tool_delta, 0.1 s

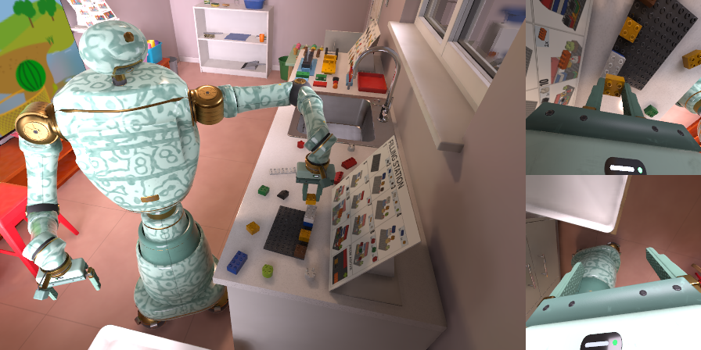R -556 861 471, 0 100 0, -96 0 -27, 110. L 164 662 686, 0 100 0, -100 0 8, 31. Base. Camera 1196, 1 64 77, 100 -1 0

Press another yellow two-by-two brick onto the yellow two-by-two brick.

R499500500 L555506502500501516490 B500500500
